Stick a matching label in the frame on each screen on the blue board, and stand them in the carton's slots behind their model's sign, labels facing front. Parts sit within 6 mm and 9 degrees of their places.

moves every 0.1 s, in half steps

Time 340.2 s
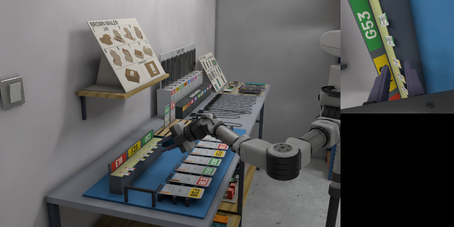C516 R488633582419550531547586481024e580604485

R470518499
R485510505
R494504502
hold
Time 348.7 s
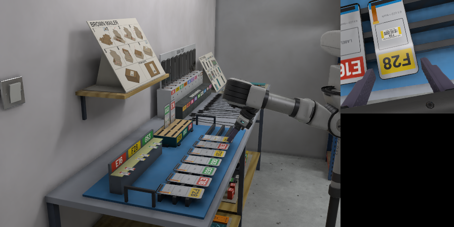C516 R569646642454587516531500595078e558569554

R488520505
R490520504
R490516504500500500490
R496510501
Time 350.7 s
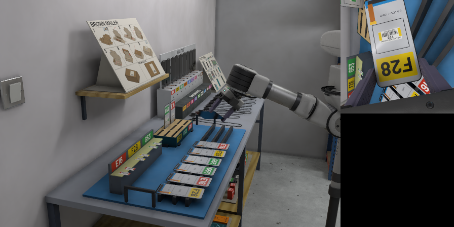C516 R551619644436576497575564520071e563558560

R444458509449554520500e504492502
R440462510449556518500e504490499
R434466512449556518500e499498493
R430468513449554518500e492512488
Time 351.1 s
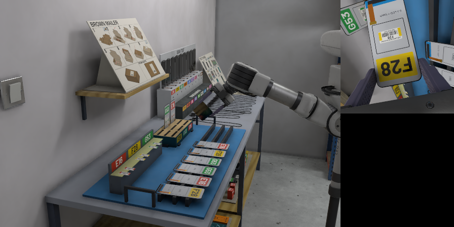C516 R538611646425567499563570468071e563556560

R427472513449554518500e490520485
R422474514449556518500e489522478
R421474516448556519500e487524476
R418478515448556519500e491516474
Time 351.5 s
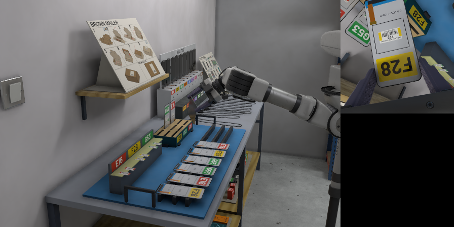C516 R522606649419558507534556425071e561561556

R417480517449556518500e497500476
R412484518449554518500e496504477
R408488519450554519500e493514480
R406498520452554518500e494512487
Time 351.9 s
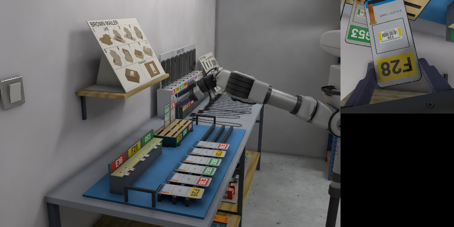C516 R504604653417552519495527404071e560563552

R409504521453550517500e498506494
R419508520462542514500
R434512518472532511500
R454516514484518506500
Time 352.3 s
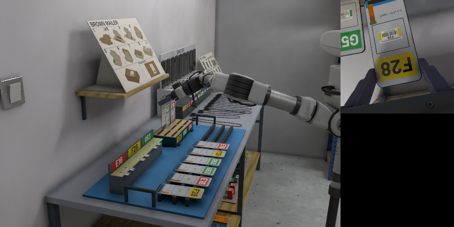C516 R488606656418550529468501405071e560564552

R471516509491508502500
R487510506
hold
hold
hold
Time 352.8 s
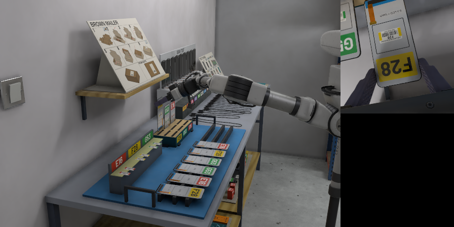C516 R485608657419551529466499406071e559566554

R500510500500502500500
R500520500
R500530500
R500532500
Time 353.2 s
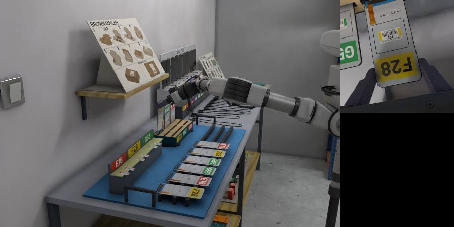C516 R485612657419551530465499406071e559567554

R501534502
R500536500
R500532500
R500528500
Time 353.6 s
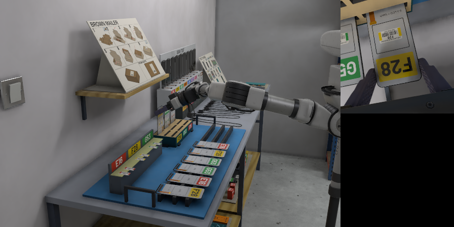C516 R486619657419551530465499406071e558571554

R501522502
R500518500
R500510500
hold
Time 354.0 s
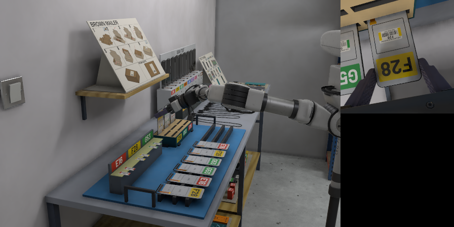C516 R486621657419550530465499406071e557573554

hold
R500502500500500500510
R500502500500500500505
hold
hold
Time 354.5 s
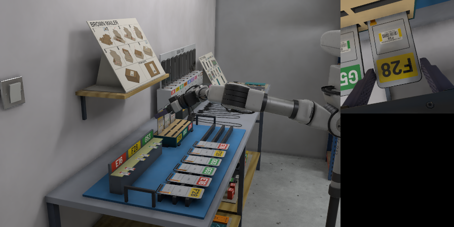C516 R486622657419550530465499406076e557573554

R506496498
R516488494
R531478484500500497500
R549470474502500493500
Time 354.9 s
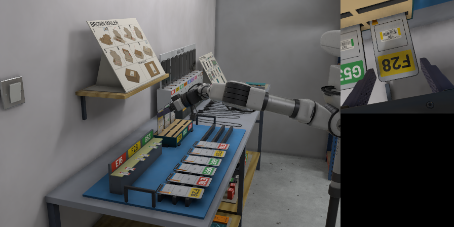C516 R490619655420551530465500406076e558571552

R551472458505496490500
R538484440513490491500
R517500416523484490460
R505512395534478487460
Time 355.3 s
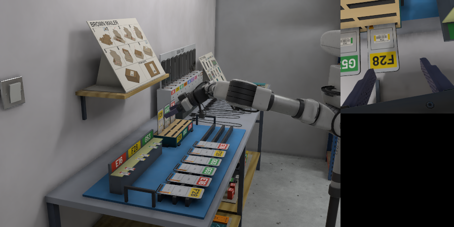C516 R497616642421553530473514405076e559567539

R499518379539474484460
R498520372542472485500
R496520371542472485460
R494518371542474485465e539560374
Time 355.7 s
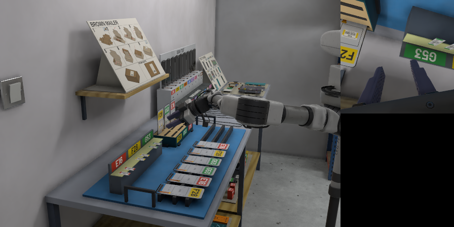C516 R497619616421553531494544410038e563574514

R489518372542474485500
R484520371541472486500
R479520372541472486500
R475520373539474487500
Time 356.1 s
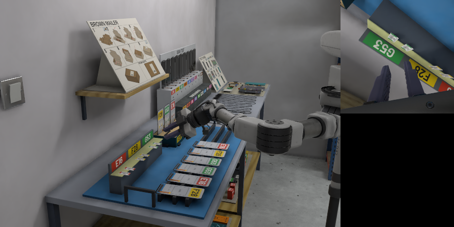C516 R494623590420552531516568428024e574587491

R469520373539476487500
R463520375539476487500
R459520377538476486500
R456520379536476487500
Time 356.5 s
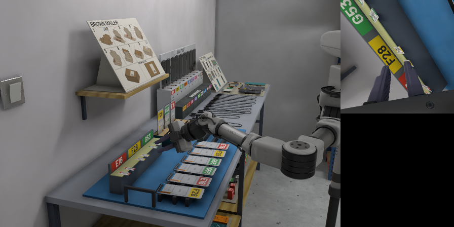C516 R486627565420551531533582453024e588598476

R453520382536476487500
R453520387535476488500
R451522407529480491500
R449526435522486492500
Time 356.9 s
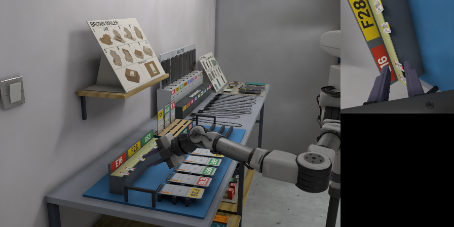C516 R477631544419550530545586478024e596606471

R453524467515492495500
R462520490
R477514501
R490506504
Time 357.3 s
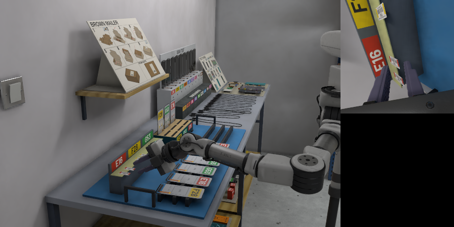C516 R470635542419550531547587483024e593608474

hold
R500500500500498500500
hold
hold
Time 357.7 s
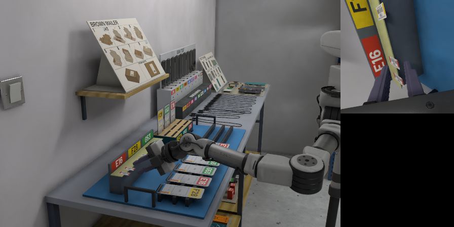C516 R470635542419550530547587483024e593608474

hold
R491504502
R482508507
R477510510
R479508510500500500476
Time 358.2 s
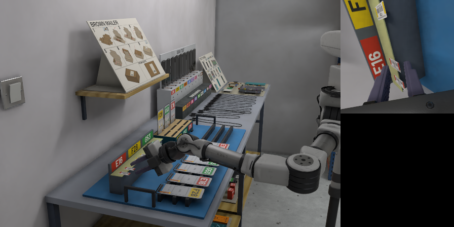C516 R467637543419550530547587483024e590608476

R487504503
hold
hold
hold
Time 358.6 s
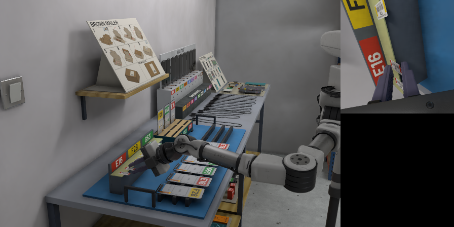C516 R465637543419550530547587483009e589609477

hold
R498500501
R498492501
R497482503
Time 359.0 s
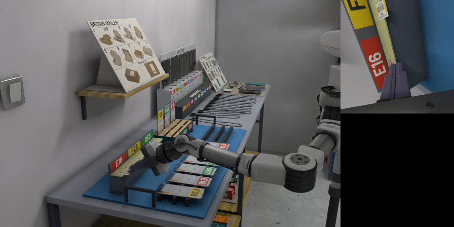C516 R465637543419550530547587483000e589608477

R496474501499500498500
R500468500498500494500e492460499
R518468493495496485500
R535472491493494477500
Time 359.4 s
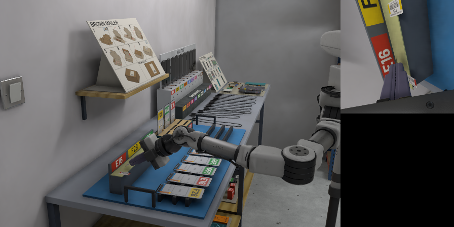C516 R466631543421554528551584482000e588601477

R554480504492486470500
R565486526492480467500
R571496555495474464500
R576502575497468463500
